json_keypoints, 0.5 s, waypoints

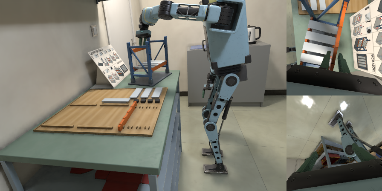R 27 -335 512, 17 52 -84, -77 60 22, 110. L 553 49 1094, 12 35 -93, 95 -31 0, 24. Base. Camera 196 1519 1271, 24 -90 -36, -97 -22 -10
{"right": {"points": [6.8, -397.3, 612.7, 77.0, -373.8, 498.0, -22.5, -295.3, 526.9]}, "left": {"points": [539.0, 6.7, 1205.1, 574.3, 41.8, 1093.7, 532.1, 55.7, 1093.6]}, "base": [0.0, 0.0, 0.000]}

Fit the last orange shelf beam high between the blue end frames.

{"right": {"points": [7.0, -397.3, 612.8, 77.3, -373.8, 498.3, -22.2, -295.2, 527.0]}, "left": {"points": [484.3, 62.8, 1236.9, 518.7, 99.1, 1125.6, 476.1, 111.6, 1125.4]}, "base": [0.0, -0.1, 0.000]}
